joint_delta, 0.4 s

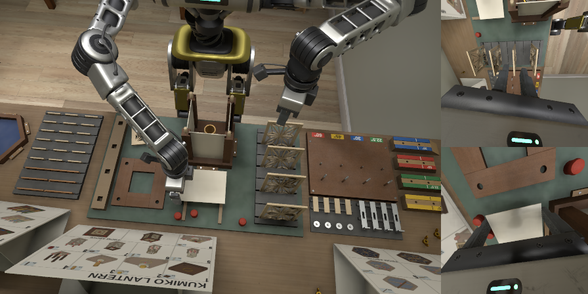R joints 95 5 -127 64 -67 60 141, 521 -46 880, 0 0 -100, -100 0 0, 103. L joints 130 50 -115 107 -65 86 -55, 416 217 1137, 5 -5 -100, -96 27 -6, 24. Torso joints 456. Base. Camera 822 78 1746, -45 -1 -89, -8 100 3

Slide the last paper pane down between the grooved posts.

R566637601589588547378489 L501376573449554478427500 T499 B500500500
